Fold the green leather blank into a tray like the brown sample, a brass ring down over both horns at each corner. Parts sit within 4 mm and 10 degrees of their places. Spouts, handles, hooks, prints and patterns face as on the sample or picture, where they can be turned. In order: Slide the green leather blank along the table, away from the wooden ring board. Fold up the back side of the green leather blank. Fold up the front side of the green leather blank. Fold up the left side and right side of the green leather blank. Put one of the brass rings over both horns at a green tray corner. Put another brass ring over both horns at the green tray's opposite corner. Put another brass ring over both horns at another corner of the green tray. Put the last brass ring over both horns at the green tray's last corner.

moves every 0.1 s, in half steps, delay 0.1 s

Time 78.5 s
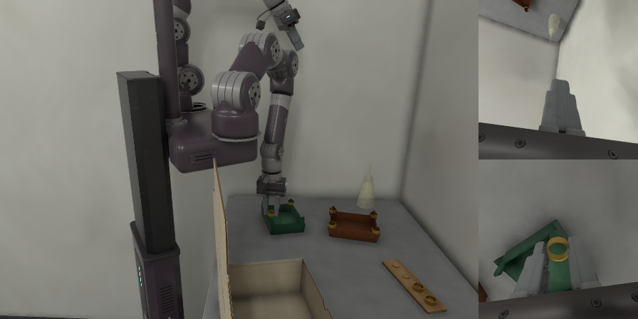C520 R524651515502600503403501526027e532525526 L553515563551586506488500599000e455459551

R504520498
R504522498
R502522498
R500520498
R500520500
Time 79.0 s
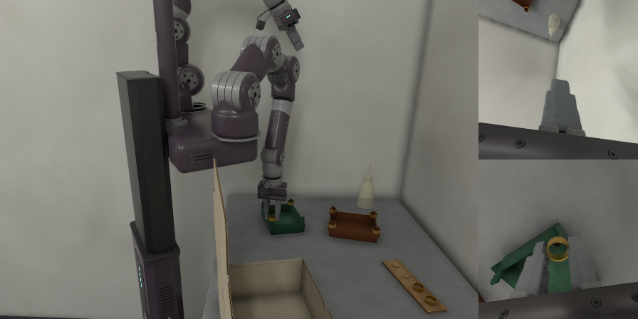C520 R525657514502600503403501526027e533531526 L553515562551586506488500599000e455459551

R500518498
R500514500
R500510498
hold
hold
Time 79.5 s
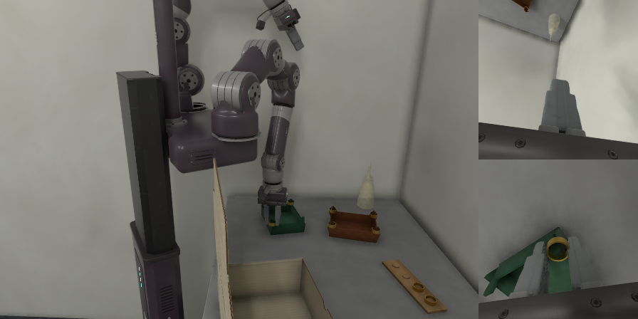C520 R525660514502600503404501526027e534534526 L553515563551586506488500599000e455459551

hold
R498502498500500500514
R498498498
R500488500
R500476500
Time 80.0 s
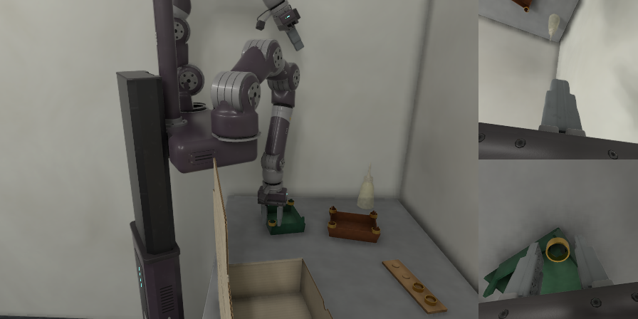C520 R526658515502600503404501526041e534534526 L553515563551586506488500599000e455459551

R498466498
R501462494500502500500
R520468481500516500500
R540480465500532500500
R553486453502540498500
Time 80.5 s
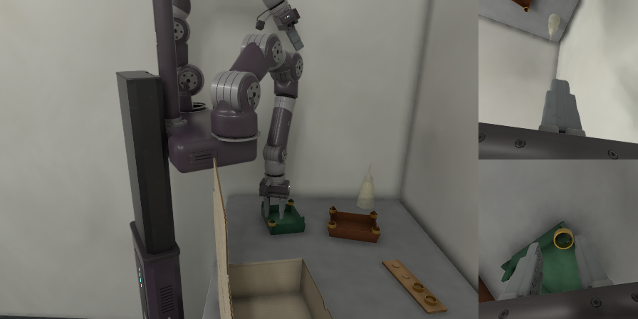C520 R530652511502600503407501537041e539526521 L552515563551586506488500599000e455459551

R558488449502540498500
R562488448500540498500
R564490446500540498500
R566492444500540498500
R568492442500540498500
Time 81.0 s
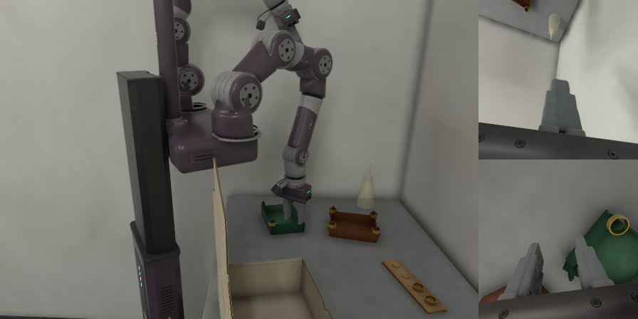C520 R548649497504600503428501570041e555523503 L553515562551586506488500599000e455459551

R573494439500542498500
R579496434500542496500
R584498427500540496500
R590498425500538496500
R591498423498536498500
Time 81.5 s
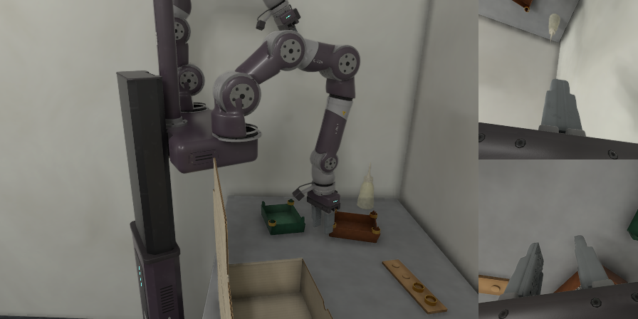C520 R567648481507600502454501589041e565521479 L553515562551586506488500599000e455459551

R591500423498534498500
R593502422500530496500
R591506423500526496500
R588510427500522496500
R586516429500520498500
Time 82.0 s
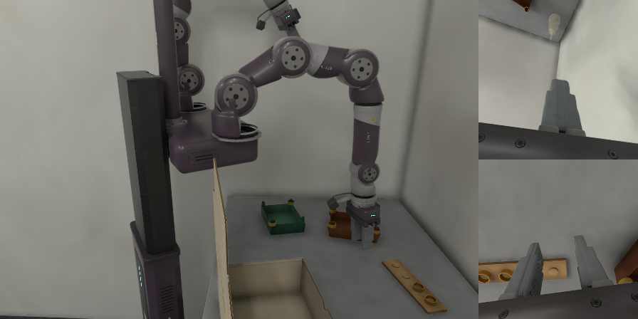C520 R591650462508600500478502598041e570524462 L553515562551586506488500599000e455459551

R582522430500518498500
R578526432500516496500
R577528434498514496500
R575530437498512496500
R560526448498508496500
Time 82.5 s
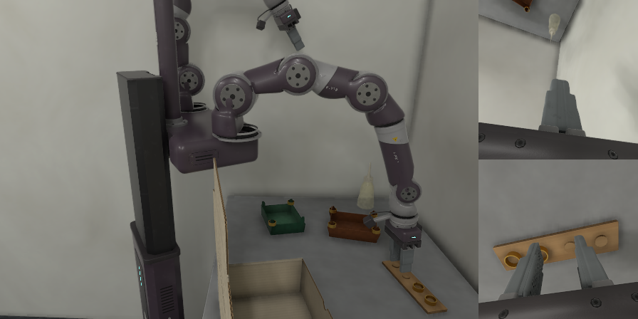C520 R614658443509600499493502600041e572539451 L553515562551586506488500599000e454459551

R542518465500506496500
R522508481
hold
R500498500
R498498502498500500500
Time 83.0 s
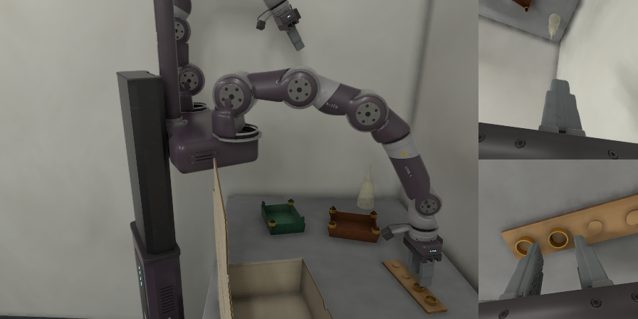C520 R618660440511599498495502600041e572546448 L553515562551586506488500599000e454459551

hold
hold
R498508500
R498518500
R500528500
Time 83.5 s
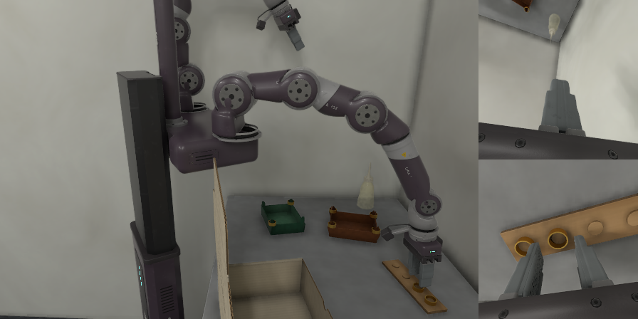C520 R618662440510599498495503600041e572549449 L553515562551586506488500599000e454459551

R500530500
R498524500
R498512500
R500502500
hold
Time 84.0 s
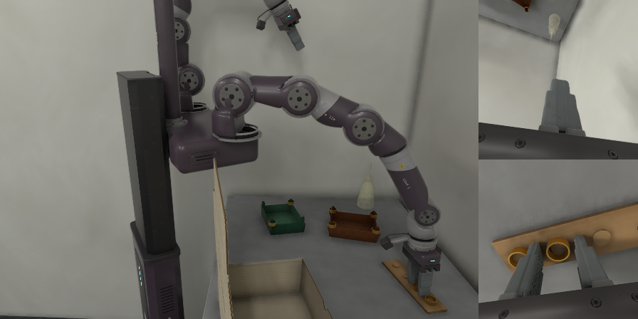C520 R619668439510599498495503600041e571555449 L553515562551586506488500599000e454459551

hold
R498498500500500500460
hold
hold
R496498502
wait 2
